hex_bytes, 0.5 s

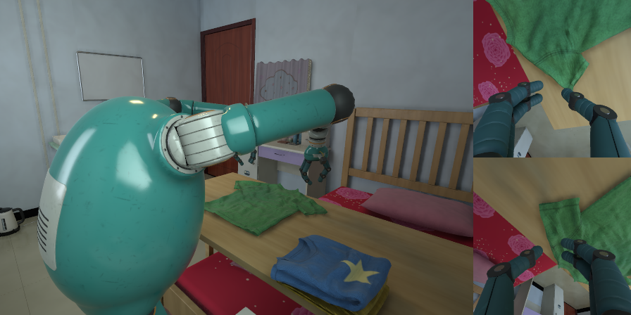R 308 329 980, 7 98 19, -99 9 -10, 28, tips 0 -23 146, 12 22 146, -12 22 147. L 49 328 1244, 19 98 7, -93 20 -30, 28, tips 0 23 146, 12 -22 146, -12 -22 146. Base. Camera 1273, 0 24 97, 100 -1 0

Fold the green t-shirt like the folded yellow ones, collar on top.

83D8137ED7EE80682EC728008008008008008008008008007FE8487F07EC7FF81EC63800800800800800800800800800800800800
